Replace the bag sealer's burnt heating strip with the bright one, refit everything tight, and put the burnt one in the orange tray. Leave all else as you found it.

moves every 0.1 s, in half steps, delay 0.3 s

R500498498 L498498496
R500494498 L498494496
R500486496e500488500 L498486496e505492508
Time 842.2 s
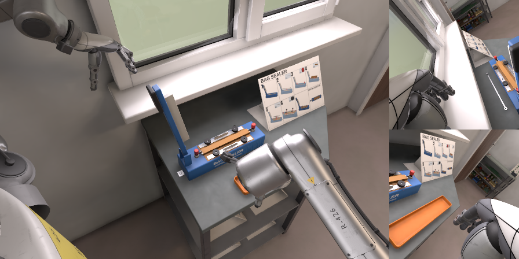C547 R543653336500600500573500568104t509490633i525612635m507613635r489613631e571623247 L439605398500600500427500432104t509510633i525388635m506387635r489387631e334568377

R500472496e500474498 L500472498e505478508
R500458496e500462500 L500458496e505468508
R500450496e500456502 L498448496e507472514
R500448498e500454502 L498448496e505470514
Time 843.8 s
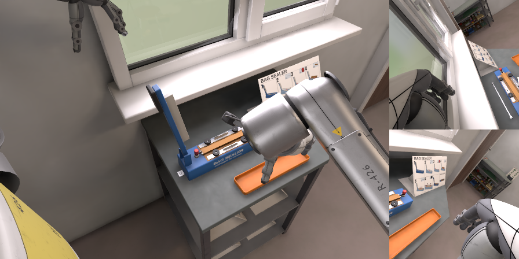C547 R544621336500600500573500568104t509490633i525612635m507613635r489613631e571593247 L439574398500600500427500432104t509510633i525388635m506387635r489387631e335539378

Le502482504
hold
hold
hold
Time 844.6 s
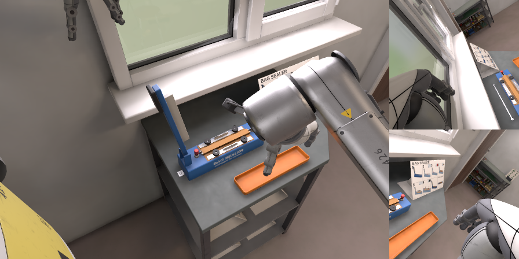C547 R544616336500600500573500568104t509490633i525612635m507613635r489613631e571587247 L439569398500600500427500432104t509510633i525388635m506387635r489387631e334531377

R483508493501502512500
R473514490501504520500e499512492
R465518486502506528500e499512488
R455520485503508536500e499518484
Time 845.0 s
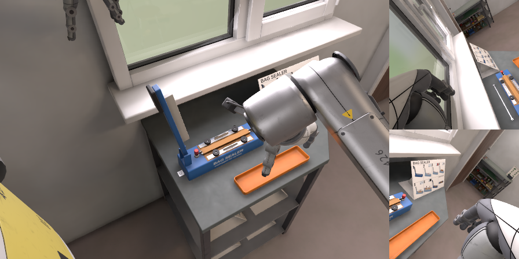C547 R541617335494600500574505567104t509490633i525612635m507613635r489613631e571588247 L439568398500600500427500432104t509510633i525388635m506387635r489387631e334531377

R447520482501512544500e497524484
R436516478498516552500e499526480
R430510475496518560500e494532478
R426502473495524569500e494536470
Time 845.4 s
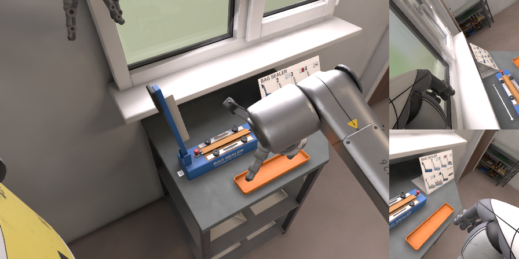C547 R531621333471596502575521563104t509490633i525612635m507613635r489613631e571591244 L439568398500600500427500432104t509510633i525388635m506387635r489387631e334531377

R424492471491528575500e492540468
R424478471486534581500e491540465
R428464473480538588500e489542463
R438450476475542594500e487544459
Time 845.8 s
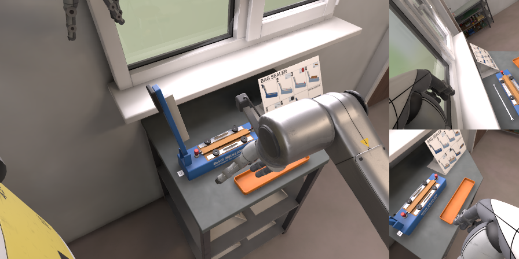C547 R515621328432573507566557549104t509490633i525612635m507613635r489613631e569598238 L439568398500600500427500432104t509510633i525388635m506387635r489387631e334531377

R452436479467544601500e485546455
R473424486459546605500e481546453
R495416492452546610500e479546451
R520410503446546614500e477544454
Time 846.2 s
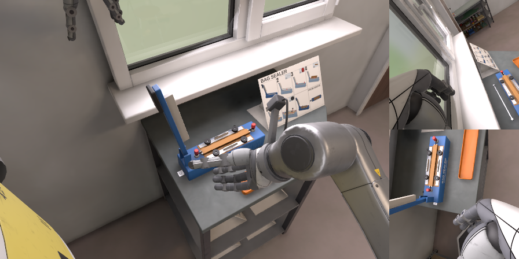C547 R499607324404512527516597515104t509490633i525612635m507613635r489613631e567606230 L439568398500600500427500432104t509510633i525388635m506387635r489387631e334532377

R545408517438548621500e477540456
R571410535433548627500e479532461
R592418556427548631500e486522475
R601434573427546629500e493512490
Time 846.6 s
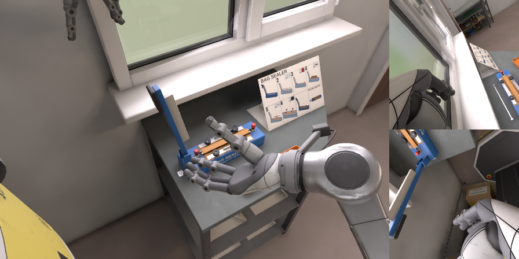C547 R504589327428465559448584486104t509490633i525612635m507613635r489613631e563614220 L439568398500600500427500432104t509510633i525388635m506387635r489387631e334531377

R596456579430542617500e498504506
R584476578435538607500e503496514
R573496571437536601500
R564516562439534597500
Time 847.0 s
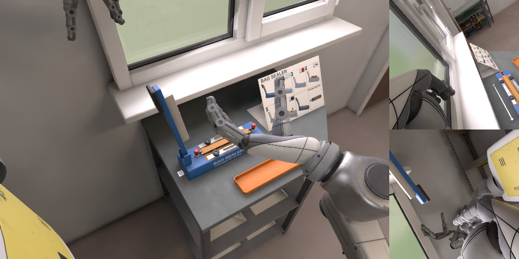C547 R529575345494474596401492491104t509490633i525612635m506613635r489613631e562615217 L439568398500600500427500432104t509510633i525388635m506387635r489387631e334532377

R556534552438534593500
R545552543440534590500
R536566530440534586500
R527576516442536582500
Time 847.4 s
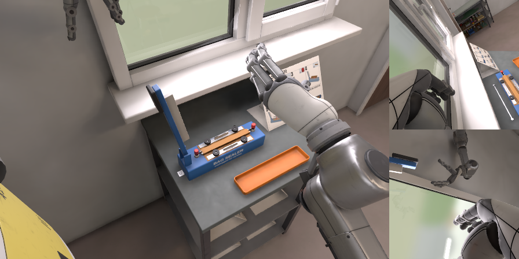C547 R543582358518525595430435531104t509490633i525612635m506613635r489613631e564611221 L439568398500600500427500432104t509510633i525388635m506387635r489387631e334531377

R518582505441538576500
R509586491443540570500e510480521
R504584478444542562500e510478521
R500582468446542554500e509478519
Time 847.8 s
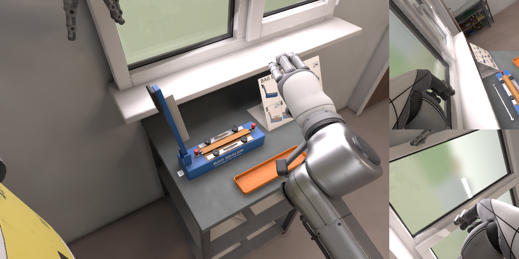C547 R548601361511571570485432572104t509490633i525612635m506613635r489613631e566608225 L439568398500600500427500432104t509510633i525388635m506387635r489387631e334531377

R495576460449542548500e509476519
R493570452451542540500e509474517
R492560448454540531500
R492552444458538525500
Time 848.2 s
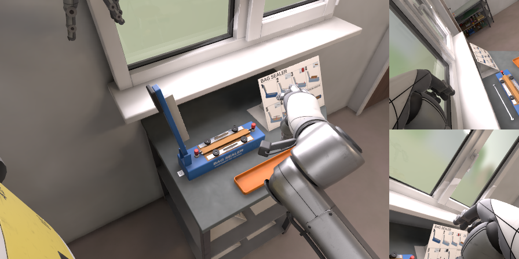C547 R547617354496591541526462589104t509490633i525612635m506613635r489613631e568604229 L439568398500600500427500432104t509510633i525388635m506387635r489387631e334532377

R492544444461534519500
R494536446465530514500
R495528452469528510500e507478514
R497520456472524506500e507480512
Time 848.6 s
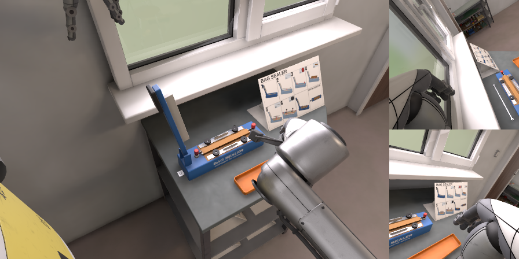C547 R545630341484598511558500582104t509490633i525612635m506613635r489613631e569601231 L439568398500600500427500432104t509510633i525388635m506387635r489387631e334531377

R497514462478518504500
R498510470482514503500
R498506478488510501500
R499504486492506501500
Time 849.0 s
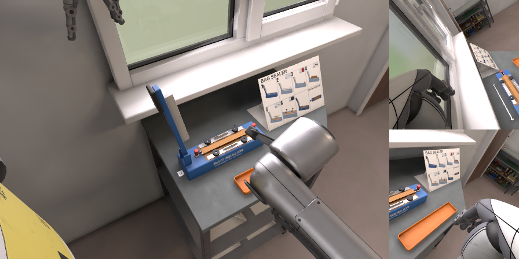C547 R544635332479598498569516571104t509490633i525612635m506613635r489613631e570598233 L439568398500600500427500432104t509510633i525388635m506387635r489387631e334532377

R499500492
hold
hold
hold
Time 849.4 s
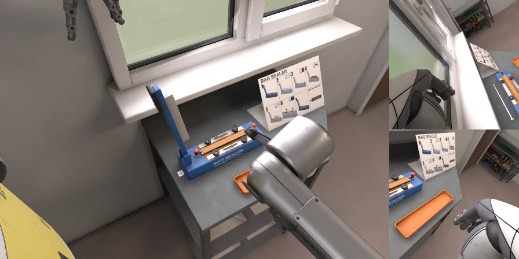C547 R544636329478597493573521566104t509490633i525612635m506613635r489613631e570597234 L439568398500600500427500432104t509510633i525388635m506387635r489387631e334532377

hold
hold
R500498496
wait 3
B500498502
B501493508
R500498496 B501486516
B502480525
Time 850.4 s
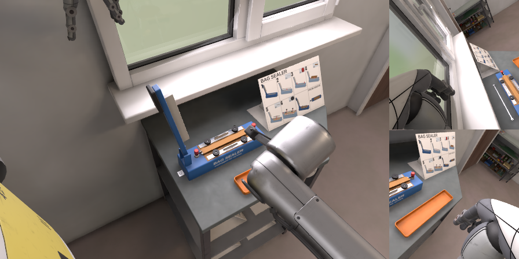C547 R544636329479597493572521566104t509490633i525612635m506613635r489613631e570597233 L439568398500600500427500431104t509510633i525388635m506387635r489387631e334532377

B503474532
B504467539
B504461546
B505456553
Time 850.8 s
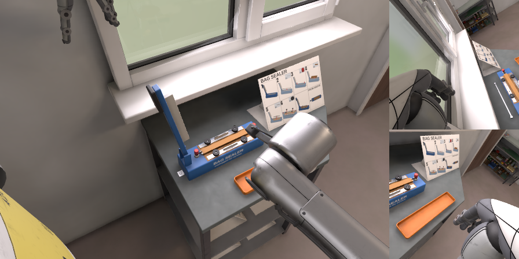C547 R545636332479597491568521570104t509490633i525612635m506613635r489613631e577597238 L436568393500600500432500427104t509510633i525388635m506387635r489387631e333532366

B506451559
B507446565
B508442570
L502498498 B509438575
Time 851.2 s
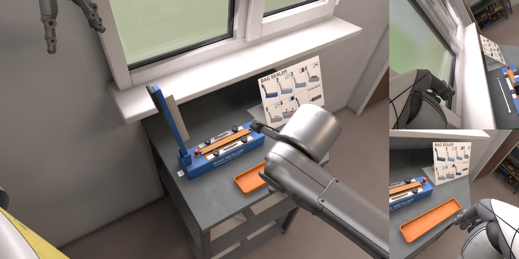C547 R547636339481597488555521581104t509490633i525612635m506613635r489613631e593597250 L428568381500600500445500416104t509510633i525388635m506387635r489387631e332532341

B509436578
B510433581
B510431584
B511430585
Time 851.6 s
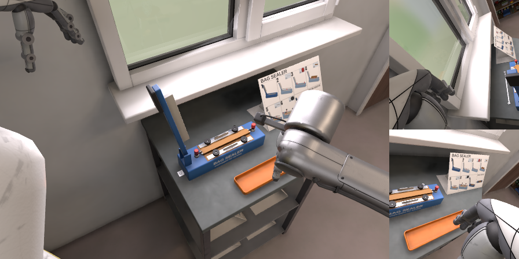C547 R548636348484597484538521590104t509490633i525612635m506613635r489613631e611597272 L423568366500600500462500407104t509510633i525388635m506387635r489387631e337532305

B511428586
B511428586
B511429586
B511431585
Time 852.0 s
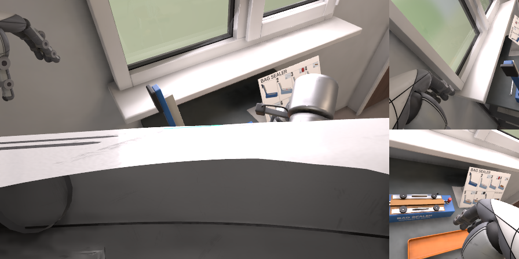C547 R545636360489597480512521597104t509490633i525612635m506613635r489613631e626597301 L421568344500600500489500401104t509510633i525388635m506387635r489387631e352532265

B510432583
B509434580
B509437576
B509440572
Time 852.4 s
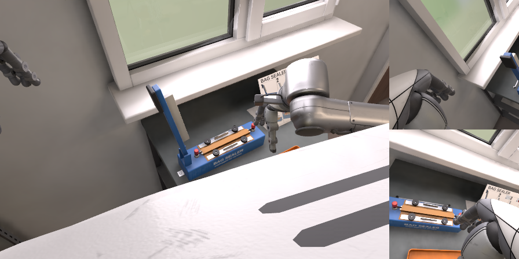C547 R541636370494597478488521597104t509490633i525612635m506613635r489613631e633597333 L424568324500600500514500401104t509510633i525388635m506387635r489387631e377532230

B508444568
B506448563
B506453557
B505458550
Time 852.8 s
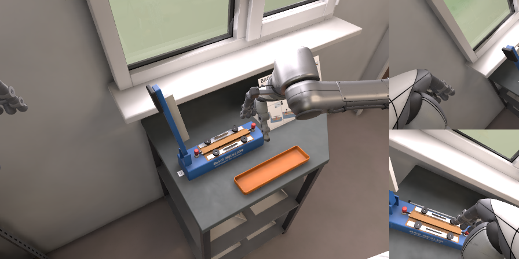C547 R535636378498597477468521592104t509490633i525612635m506613635r489613631e633597361 L431568308500600500534500406104t509510633i525388635m506387635r489387631e404532206

B504464543
B503470537
B503476529
B502482521
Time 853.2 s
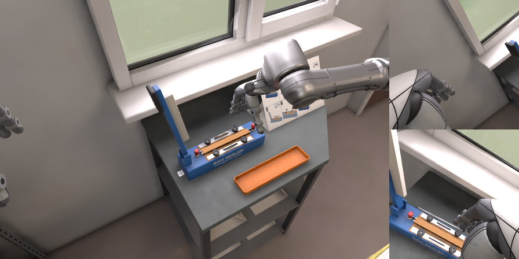C547 R531636382501597477456521587104t509490633i525612635m506613635r489613631e629597381 L436568299500600500546500411104t509510633i525388635m506387635r489387631e427532193

B501489513
hold
hold
hold
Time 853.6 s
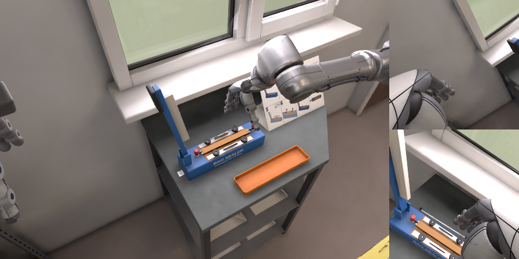C547 R528636384503597477450521584104t509490633i525612635m506613635r489613631e627597389 L440568295500600500552500415104t509510633i525388635m506387635r489387631e437532188

hold
L508498501502498496500
L515500507503496492500
L521500511507492483500
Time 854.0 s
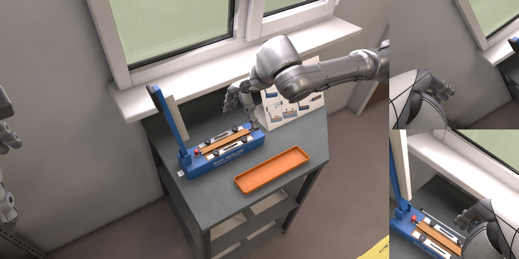C547 R528636383503597478450521584104t509490633i525612635m506613635r489613631e627597389 L439568294500600500552500415104t509510633i525388635m506387635r489387631e437532188

L527502514510488477500
L533500518512484469500
L540498521513480461500
L544496527513476453500
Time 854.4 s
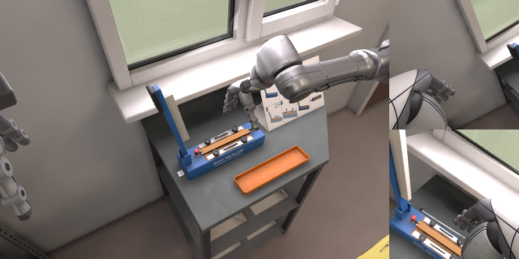C547 R528636384503597477450521584104t509490633i525612635m506613635r489613631e627597389 L443569297511599505557498418104t509510633i525388635m506387635r489387631e436533189

L548492531514472447500
L550488533514466439500
L552482532511462431500
L551476535509460425500
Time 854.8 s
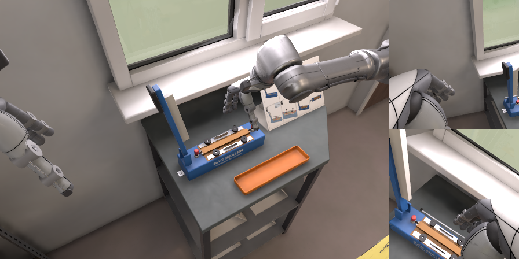C547 R528636384503597478450521584104t509490633i525612635m506613635r489613631e627597389 L453568304540590518567485427104t509510633i525388635m506387635r489387631e433536191

L545470537504456418500e477530516
L537466538500452410500e475538516
L527462536495450402500e477540516
L516460535491450398500e479540516
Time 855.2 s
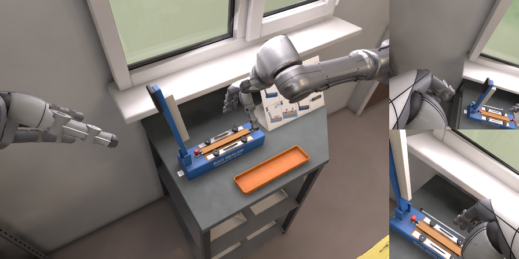C547 R528636383503597478450521584104t509490633i525612635m506613635r489613631e627597389 L464562312572557540569451446104t509510633i525388635m506387635r489387631e430539194

L506458534484448393500e479542514
L494462532478448387500e481544513
L482468529472450382500e483546511
L472476528467452378500e483552511
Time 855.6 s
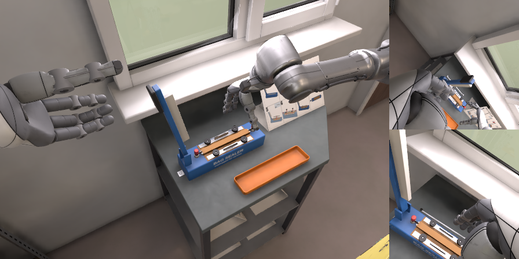C547 R528636384503597478450521584104t509490633i525612635m506613635r489613631e627597389 L467550323571498571522406475104t509510633i525388635m506387635r489387631e426547197

L462482527463454374500e485552509
L454490525461458372500e487550509
L446500524459460367500e488554507
L438510524458462361500e490554507
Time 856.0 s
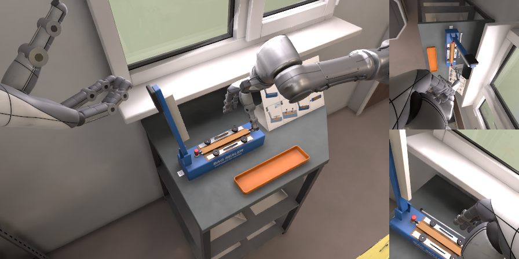C547 R528636384503597477450521584104t509490633i525612635m506613635r489613631e627597389 L458545330525473593442419492104t509510633i525388635m506387635r489387631e423556198

L426522527460460352500e492556505
L408540535461452348500e493558509
Re496500500 L398566537464446352500e493558513
L400592535465444370500
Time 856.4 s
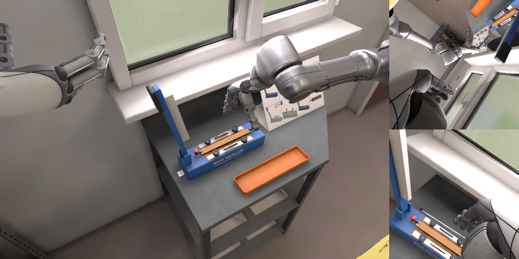C547 R528636384503597478450521584104t509490633i525612635m506613635r489613631e627597389 L444548335485496599402492485104t509510633i525388635m506387635r489387631e422566199

L413612524464444394500
L429624513462446412500
L446636500459448425500e495532518
L465640488457452437500
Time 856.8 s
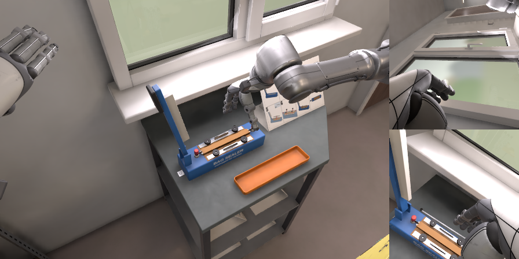C547 R528636384503597478450521584104t509490633i525612635m506613635r489613631e627597389 L422568342469547583446563444104t509510633i525388635m506387635r489387631e421576201

L482640477456456443500
L494632468456460451500e495520520
L507622461457464457500e497524516
L515608459459470463500e497520514
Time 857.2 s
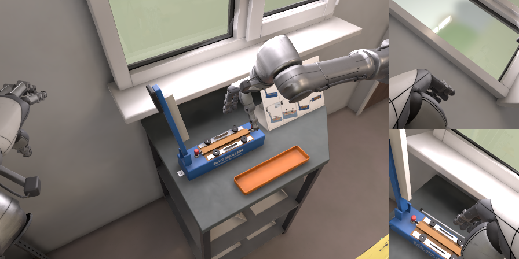C547 R528636384503597478450521584104t509490633i525612635m506613635r489613631e627597389 L413603338480585549508551414104t509510633i525388635m506387635r489387631e420581203

L519592459462474469500e495514518
L523580458466478474500e497516514
L521562462471482480500
L520546467477486486500
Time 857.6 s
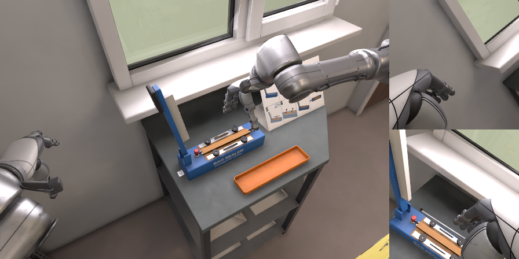C547 R528636383503597478450521584104t509490633i525612635m506613635r489613631e627597389 L416626329498598521537520409104t509510633i525388635m506387635r489387631e420585206

L516534475481490489500
L511520483487494493500
L508508493
L504500498
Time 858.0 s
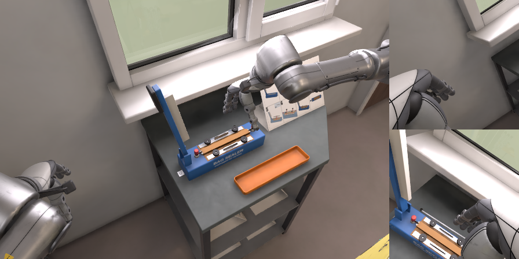C547 R528636384503597478450521584104t509490633i525612635m506613635r489613631e627597389 L420635322506600507546503411104t509510633i525388635m506387635r489387631e420586207

hold
hold
hold
hold
hold
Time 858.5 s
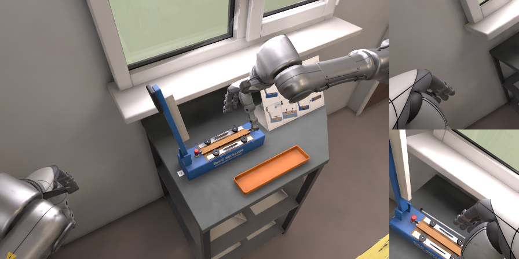C547 R528636384503597477450521584104t509490633i525612635m506613635r489613631e627597389 L420636321508600504547500412104t509510633i525388635m506387635r489387631e420586207

L506496498
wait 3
R500508494502500502500t500503501i500497501m500496500r500497500
R495520490504500502500t500505501m500498500r500496500
R493544486506502504500t500517504i500491503m500495501
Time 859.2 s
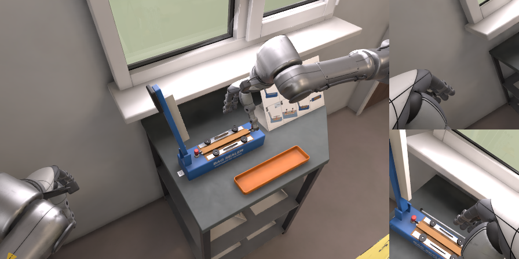C547 R528636384503597477450521584104t509490633i525612635m506613635r489613631e627597389 L421636321508600504547500412104t509510633i525388635m506387635r489387631e420586207

R489564485510502505500t500501500i500499500m500499500
R489582481513502507500t499505501i500499500m500498500
R486590479513504507500t499514501i499495501m500495500
R486590479513504507500t499495499i500501499m500501500
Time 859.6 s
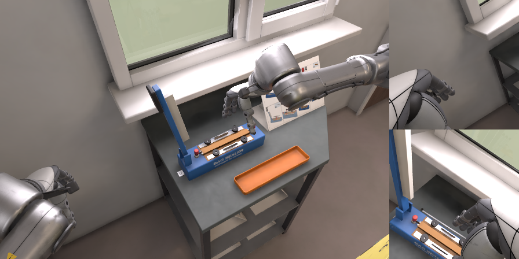C547 R526642382501598481451517585091t510500636i525606637m506609636r489610631e625604387 L421636321508600504547500412104t509510633i525388635m506387635r489387631e420586207

R488582479511502507500t498495499i500499500m500499500e494556472
R491568483510502505500t498488497i501505498m500503499
R495552488508502505500i500503499
R497540492m500502500
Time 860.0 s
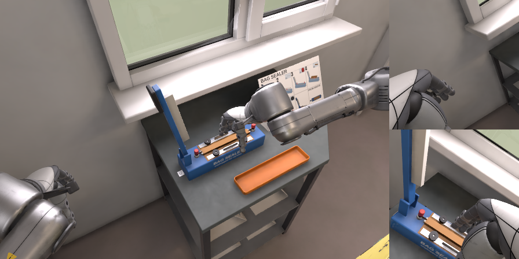C547 R523661378496599490452507587088t510501636i524605636m506607636r489609631e624618381 L421636321508600504547500412104t509510633i525388635m506387635r489387631e420586207

R500530494504500504500
R500520496
R502512498
hold
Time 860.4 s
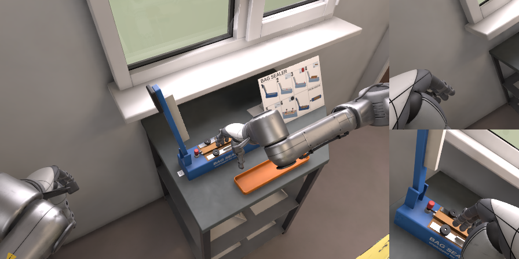C547 R521672376493600495452501588099t509494634i525608635m506609635r489609631e624624377 L421636321508600504547500412104t509510633i525388635m506387635r489387631e420586207

hold
hold
R502520500
R500538498502502500500
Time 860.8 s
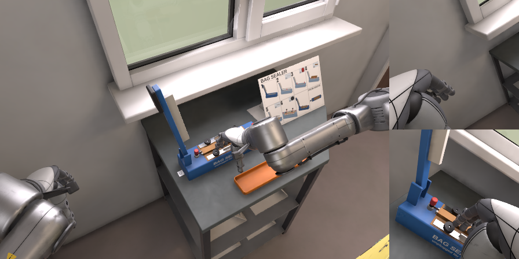C547 R521674376492600496452500588099t509494634i525608635m506609635r489609631e624626377 L421636321508600504547500412104t509510633i525388635m506387635r489387631e420586207

R487530491e481516491
R473520484
R461516481
R458514475494498498500i503497501
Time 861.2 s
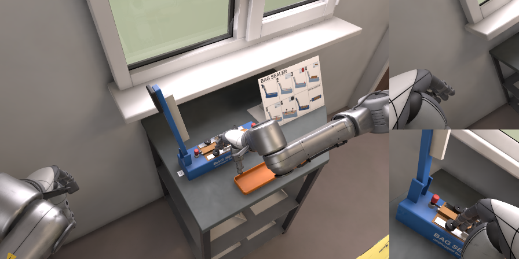C547 R520677375491600498453498588099t509494634i524610635m506609635r489609631e623628375 L421636321508600504547500412104t509510633i525388635m506387635r489387631e420586207

R456514471i503497502m503496501
R460506471i501498501m504489502
R480490477i500499500m504489503e474494506
R506472494m502496501r504490503e503480516
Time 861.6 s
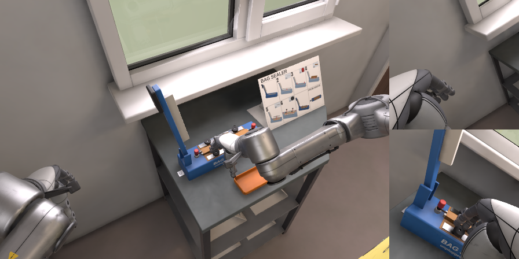C547 R513678373491600499455496589103t509494634i525609635m502617633r488611631e614631373 L421636322508600504547500412104t509510633i525388635m506387635r489387631e419586208

R552474522m501501500r503488503e551472518
R581488540i500505498r501496501e585472514
R564514532r501501500e566486501
R523530510m499501500
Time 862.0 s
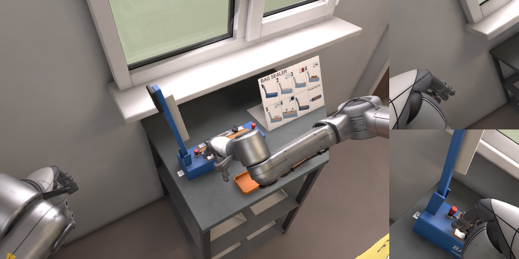C547 R511675371492600497453499588095t509494634i525604637m507606636r488609631e615629375 L420636321508600504547500412104t509510633i525388635m506387635r489387631e420586207

R485524491i500505498r500502499
R471520482i500505498
R460518479i502505497
R456516477i503505497
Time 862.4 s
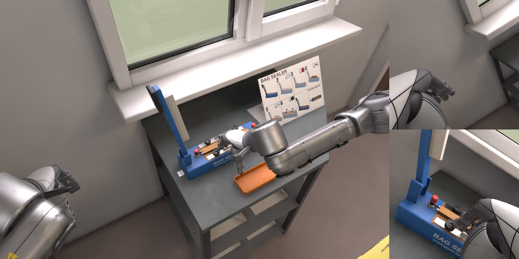C547 R521677376490599498453498588097t509494634i524605637m507608636r489609632e623628375 L421636321508600504547500412104t509510633i525388635m506387635r489387631e420586207

R450518471i505505496e444510498
R456514471i504502498m504493501
R481494483i501499501m503492502r500498501
R510476497i500498502m501498500r501495502
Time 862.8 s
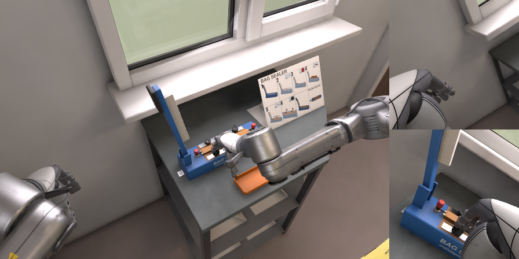C547 R513677373490599500455496589102t509494634i524610634m503615633r489610631e614631373 L421636321508600504547500412104t509510633i525388635m506387635r489387631e420587208

R552478524i499498502r501495502
R579490541m500501500r500498501e583470514
R562514530r500501500e565482505
R525530508
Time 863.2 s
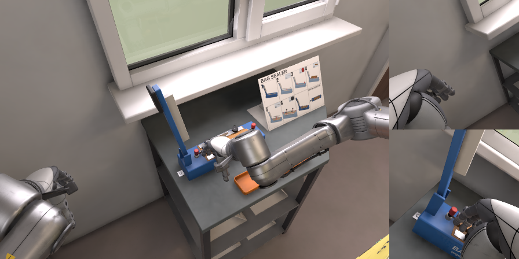C547 R513675372492600497453499588099t509494634i525609635m507608635r489609631e616630375 L420636321508600504547500412104t509510633i525388635m506387635r489387631e419586207

R485524491
R469518482m499500500
R460516479i501497501
R458514475r500499500
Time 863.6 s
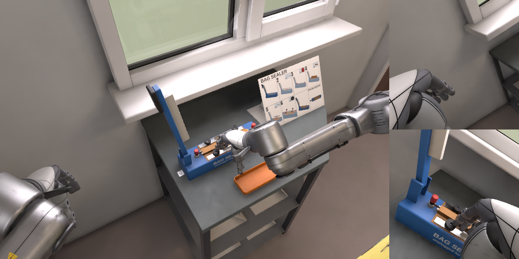C547 R520677375490600498453497588100t509494634i524611634m507608635r489610631e623628375 L421636321508600504547500412104t509510633i525388635m506387635r489387631e420586207

R456514471i503496502m503495501e448508496
R458506471i501497501m504489502
R476490476i500499500m504488503
R506470494i500501499m503495501r504490503
